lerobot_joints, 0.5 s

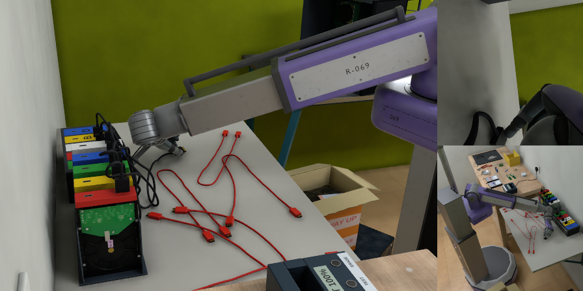R joints 41 68 186 -62 -84 61, 370 -524 23, -70 -3 -71, -14 -98 17, 6, tips 15 30 122, 15 65 122, 6 36 87, -9 31 78, -18 32 71. Torso joints 705. Base. Camera 971 517 604, -52 -74 -43, -82 57 2
{"j1.pos": 41.2, "j2.pos": 68.2, "j3.pos": 185.8, "j4.pos": -62.2, "j5.pos": -84.5, "j6.pos": 61.5, "grip.pos": 6, "thumb_x.pos": 14.9, "thumb_y.pos": 30.1, "thumb_z.pos": 121.9, "index_x.pos": 15.4, "index_y.pos": 65.3, "index_z.pos": 122.4, "middle_x.pos": 6.1, "middle_y.pos": 36.2, "middle_z.pos": 87.0, "ring_x.pos": -8.5, "ring_y.pos": 31.1, "ring_z.pos": 77.9, "little_x.pos": -18.5, "little_y.pos": 31.7, "little_z.pos": 70.5, "t1.pos": 704.7, "forward.pos": 0.0, "left.pos": 0.0, "turn_left.pos": 0.0}

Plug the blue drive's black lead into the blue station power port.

{"j1.pos": 41.5, "j2.pos": 67.7, "j3.pos": 190.9, "j4.pos": -62.3, "j5.pos": -84.0, "j6.pos": 61.7, "grip.pos": 6, "thumb_x.pos": 15.1, "thumb_y.pos": 30.5, "thumb_z.pos": 122.0, "index_x.pos": 15.6, "index_y.pos": 64.9, "index_z.pos": 122.5, "middle_x.pos": 6.1, "middle_y.pos": 36.0, "middle_z.pos": 86.9, "ring_x.pos": -8.6, "ring_y.pos": 31.0, "ring_z.pos": 77.4, "little_x.pos": -18.2, "little_y.pos": 32.0, "little_z.pos": 71.2, "t1.pos": 704.7, "forward.pos": 0.2, "left.pos": -0.1, "turn_left.pos": 0.0}
